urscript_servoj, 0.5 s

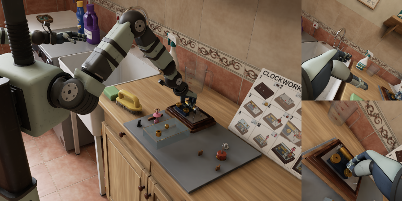R joints 138 11 -23 107 -5 7 6, 535 -404 73, 2 0 -100, 90 -44 2, 0, tips 19 45 98, 16 49 105, 3 48 104, -9 36 48. L joints 142 74 28 116 -9 -7 1, 536 202 270, 19 -97 -15, -98 -19 1, 81, tips 13 10 103, 18 -89 104, 3 -89 105, -11 -90 102. Torso joints 738. Base. Camera -514 -808 761, 75 42 -51, 50 -86 3
servoj([2.4066, 0.1847, -0.4017, 1.8598, -0.0936, 0.1305, 0.1124]) # right
rq_move(255) # right
set_thumb([0.019, 0.045, 0.098]) # right
set_index([0.016, 0.049, 0.105]) # right
set_middle([0.003, 0.048, 0.104]) # right
set_ring([-0.009, 0.036, 0.048]) # right
servoj([2.4836, 1.2932, 0.4903, 2.0289, -0.1569, -0.1149, 0.0131]) # left
rq_move(0) # left
set_thumb([0.013, 0.010, 0.103]) # left
set_index([0.018, -0.089, 0.104]) # left
set_middle([0.003, -0.089, 0.105]) # left
set_ring([-0.011, -0.090, 0.102]) # left
set_torso([0.738])
set_base([0.000, 0.000, 0.0000])

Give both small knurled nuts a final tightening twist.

servoj([2.4070, 0.1872, -0.4060, 1.8668, -0.0924, 0.1211, 0.1090]) # right
rq_move(109) # right
set_thumb([0.008, 0.002, 0.103]) # right
set_index([0.019, 0.062, 0.105]) # right
set_middle([0.005, 0.063, 0.105]) # right
set_ring([-0.009, 0.033, 0.056]) # right
servoj([2.4793, 1.2881, 0.4917, 2.0262, -0.1603, -0.1140, 0.0153]) # left
set_base([0.000, 0.000, -0.0011])
